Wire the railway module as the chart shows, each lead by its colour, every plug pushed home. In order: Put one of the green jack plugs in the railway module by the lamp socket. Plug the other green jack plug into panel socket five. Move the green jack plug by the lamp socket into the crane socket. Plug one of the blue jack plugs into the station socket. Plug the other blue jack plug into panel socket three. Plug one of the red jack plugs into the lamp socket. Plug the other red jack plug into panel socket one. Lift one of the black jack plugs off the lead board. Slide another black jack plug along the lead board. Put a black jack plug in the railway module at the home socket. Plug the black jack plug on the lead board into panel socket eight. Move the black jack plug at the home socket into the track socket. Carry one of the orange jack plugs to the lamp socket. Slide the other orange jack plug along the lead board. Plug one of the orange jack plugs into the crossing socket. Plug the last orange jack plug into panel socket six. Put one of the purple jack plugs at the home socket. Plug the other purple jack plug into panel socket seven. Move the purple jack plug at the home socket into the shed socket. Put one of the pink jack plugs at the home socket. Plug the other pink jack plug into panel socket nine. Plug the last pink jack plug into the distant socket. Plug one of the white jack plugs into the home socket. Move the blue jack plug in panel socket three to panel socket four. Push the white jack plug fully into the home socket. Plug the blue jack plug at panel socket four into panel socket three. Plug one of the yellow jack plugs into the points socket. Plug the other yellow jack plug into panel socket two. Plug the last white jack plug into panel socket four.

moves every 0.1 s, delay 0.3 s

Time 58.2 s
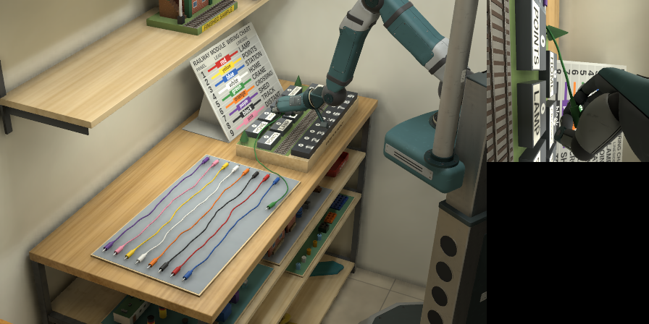C531 R537791810484574565402478500000t518538605i520551606m507544564e599672761

R504497503479516512500
R504497502479516512500t500502499
R504497502480516512500t500503499i500497499
R504497503480517512500t500504499m500500499
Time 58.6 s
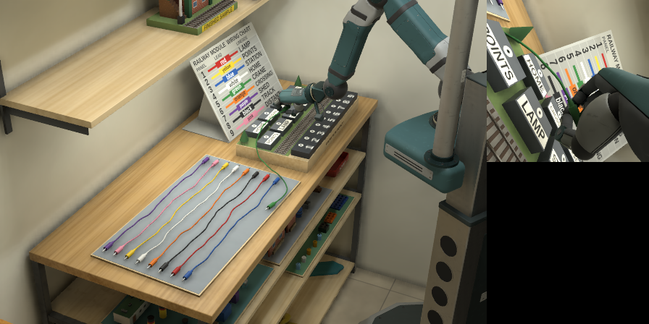C531 R539790810482588544411466531000t518539605i519551607m507545564e601670762

R504498503480517512500i501496498
R504498503480517512500
R504498502480517512500t501505498i501495497m500500499
R504498502481518512500
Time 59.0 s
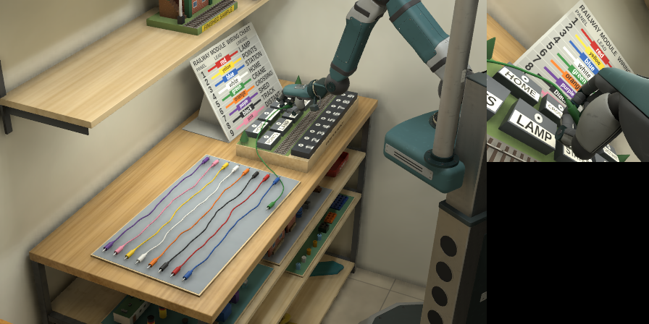C531 R540790810473594522428466561000t518539606i519551608m507545564e604669762

R505499502481518512500t501506497i501495497
R504499502482517512500
R504499502483516511500
R503499502485515510500
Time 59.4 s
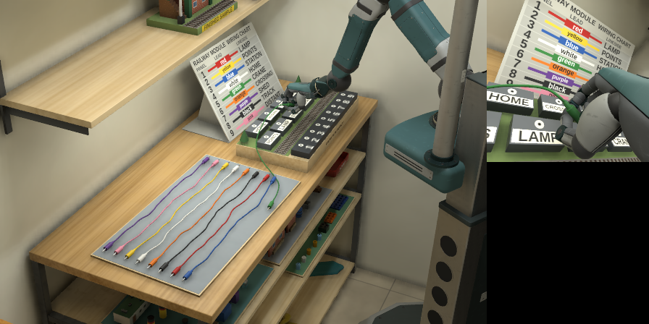C531 R541789810460591504452476584000t518539606i519550607m507545563e605668763

R503500501487513509500i500495497
R503505501490511507500t501507497
R502509501492508505500i500494497
R501507501495505503500
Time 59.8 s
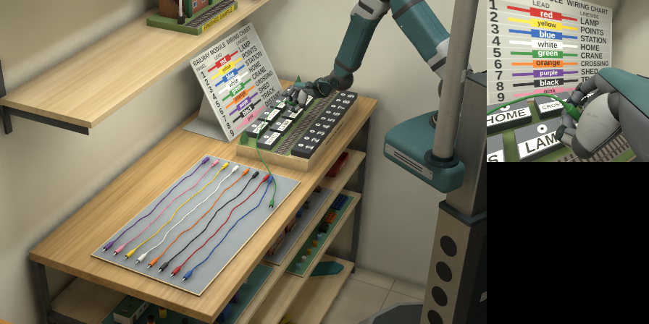C531 R541788810445583494476491597000t518539606i520550607m507545563e606668763

Ri501494496
Rt501508496
Ri501493496
hold
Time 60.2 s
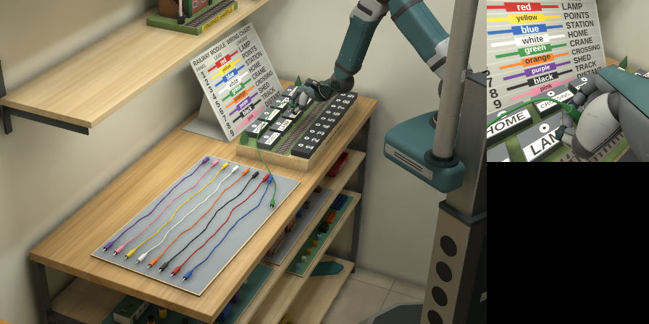C531 R542791810439579491486500599000t517540606i519550608m507545563e605669765

hold
Ri500493495
hold
hold
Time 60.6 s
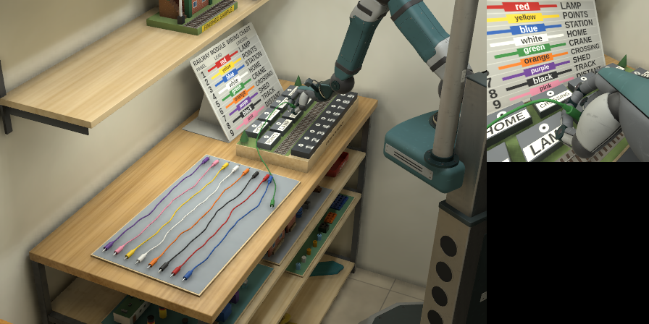C531 R542791810439579491486500599000t517540606i521549608m507545563e605669765

hold
hold
hold
hold
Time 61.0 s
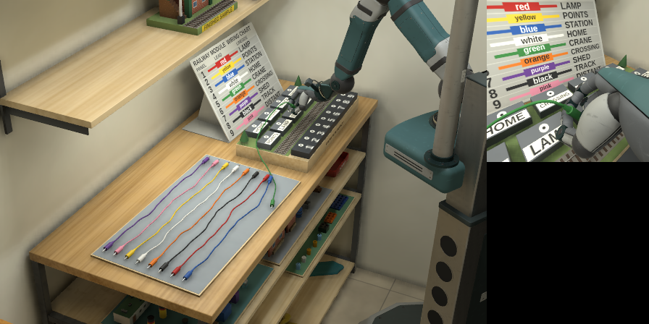C531 R542790810439579491486500599000t517540606i520549608m507545563e605669765

hold
hold
hold
hold
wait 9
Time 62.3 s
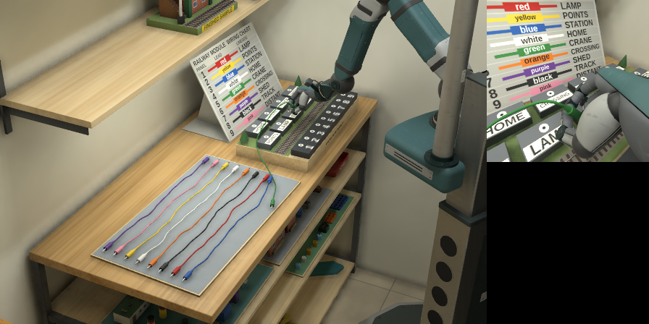C531 R542790810439579491486500599000t517540606i520549608m507545563e605669765

hold
hold
hold
hold
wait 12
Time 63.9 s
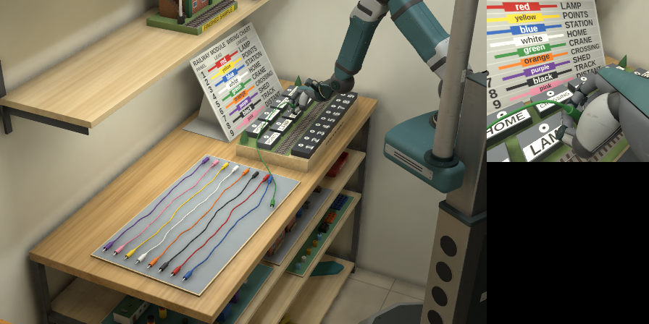C531 R542790810439579491486500599000t517540606i520549608m507545563e605669765

hold
hold
hold
hold
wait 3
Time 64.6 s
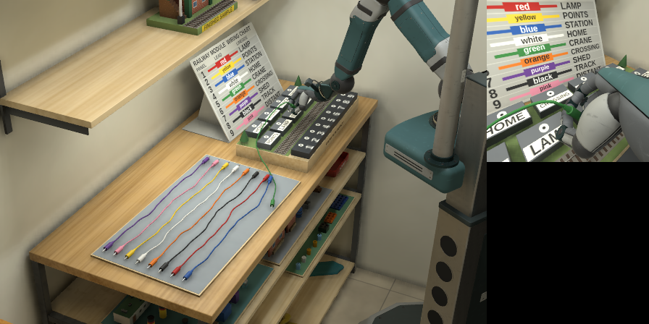C531 R542790810439579491486500599000t517540606i520549608m507545563e605669765

hold
hold
hold
hold
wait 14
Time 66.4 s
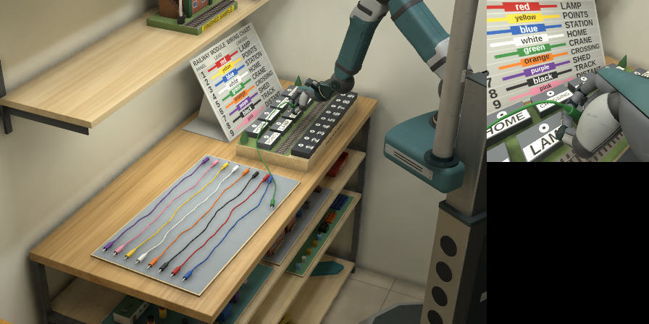C531 R542790810439579491486500599000t517540606i520549608m507545563e605669765

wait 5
R507501499504495494500
R515502498508490487500i501494496
R519502498510487484500
R518502498509486484500t502507496
R518502498509486484500
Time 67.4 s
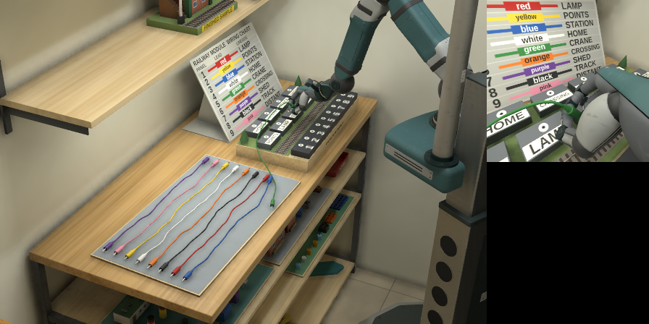C531 R544791810444583492481497598000t517540606i520549608m507545563e606668764

R518502498509486485500
R518502498509485485500
R518503497508485485500i501494496
R518503497507485485500
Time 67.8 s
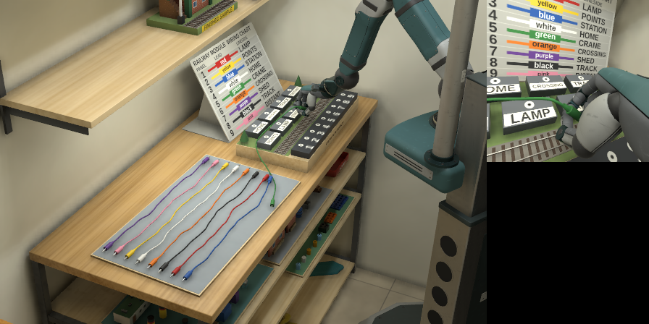C531 R553792809466594494460491591000t517540606i519550608m507545563e610665764

R518502498507485485500t501507497
R518502498507484485500
R518503497507484486500
R516506497506486488500
